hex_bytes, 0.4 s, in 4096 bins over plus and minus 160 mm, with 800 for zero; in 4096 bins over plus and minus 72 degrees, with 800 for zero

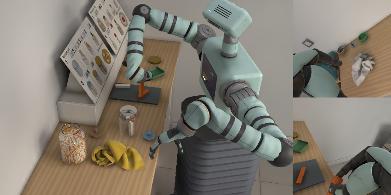R -3 1121 1571, -25 85 47, 88 0 48, 6, tips 13 26 104, 13 53 105, 5 37 61. L 82 950 924, 0 100 0, 98 0 18, 81, tips 13 10 103, 18 -89 104, 3 -90 105. Base. Camera 1383, 1 61 79, 100 -2 0

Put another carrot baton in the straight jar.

4C845B6C28BC8016CFF4B8008008008008008008008008007FC802801800800800000800800800800800800800800800800800800
